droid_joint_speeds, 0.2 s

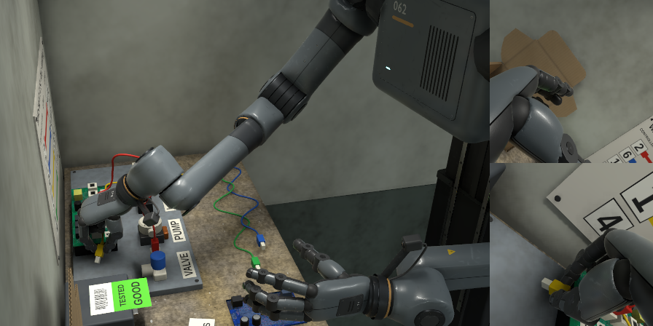R joints 24 22 -37 72 -11 -65 60, 648 -240 50, 2 -23 -97, 95 -31 10, 1, tips 27 33 123, 24 57 124, 6 44 66, -13 41 59. L joints -30 30 -26 119 19 16 84, 446 138 218, 47 -88 8, -88 -47 -4, 96, tips 17 13 122, 29 -106 123, 6 -107 125, -18 -107 121. Torso joints 791. Base. Camera 787 773 788, -36 -80 -49, -92 40 2

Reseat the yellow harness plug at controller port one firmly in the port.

[0.00, 0.00, 0.00, 0.00, 0.00, 0.00, 0.00, 1.00, 0.000, 0.000, 0.000, 0.000, 0.000, 0.000, 0.000, 0.000, 0.000, 0.000, 0.000, 0.000, 0.00, 0.00, 0.00, 0.00, 0.00, 0.00, 0.00, 0.00, 0.000, 0.000, 0.000, 0.000, 0.000, 0.000, 0.000, 0.000, 0.000, 0.000, 0.000, 0.000, 0.000, 0.000, 0.000, 0.00]
